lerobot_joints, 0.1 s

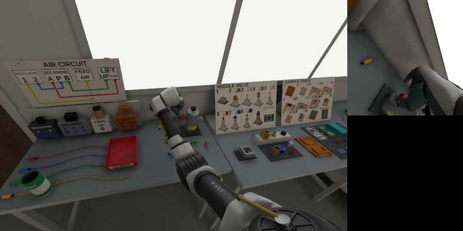R joints 47 13 69 -20 -81 4, 617 -441 124, -16 -39 -91, 93 -37 -1, 27, tips 17 17 125, 15 75 126, 7 43 75, -10 40 66, -21 39 60. Torso joints 312. Base. Head -33 35. Camera 98 -49 624, 65 -44 -62, -54 -84 3
{"j1.pos": 47.4, "j2.pos": 13.0, "j3.pos": 69.0, "j4.pos": -19.7, "j5.pos": -81.3, "j6.pos": 3.9, "grip.pos": 28, "thumb_x.pos": 16.7, "thumb_y.pos": 17.1, "thumb_z.pos": 124.7, "index_x.pos": 15.2, "index_y.pos": 74.8, "index_z.pos": 125.6, "middle_x.pos": 6.6, "middle_y.pos": 43.4, "middle_z.pos": 74.5, "ring_x.pos": -9.8, "ring_y.pos": 40.1, "ring_z.pos": 66.2, "little_x.pos": -21.3, "little_y.pos": 38.6, "little_z.pos": 59.6, "t1.pos": 311.7, "forward.pos": 0.0, "left.pos": 0.0, "turn_left.pos": 0.0, "pan.pos": -32.9, "tilt.pos": 35.1}

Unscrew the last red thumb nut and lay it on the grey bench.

{"j1.pos": 42.5, "j2.pos": 16.8, "j3.pos": 76.8, "j4.pos": -15.6, "j5.pos": -83.9, "j6.pos": 3.0, "grip.pos": 27, "thumb_x.pos": 15.0, "thumb_y.pos": 18.5, "thumb_z.pos": 124.5, "index_x.pos": 15.0, "index_y.pos": 74.6, "index_z.pos": 125.1, "middle_x.pos": 6.6, "middle_y.pos": 43.4, "middle_z.pos": 74.6, "ring_x.pos": -9.9, "ring_y.pos": 40.1, "ring_z.pos": 66.1, "little_x.pos": -21.1, "little_y.pos": 38.6, "little_z.pos": 59.7, "t1.pos": 311.6, "forward.pos": 0.0, "left.pos": 0.0, "turn_left.pos": 0.0, "pan.pos": -32.9, "tilt.pos": 35.1}
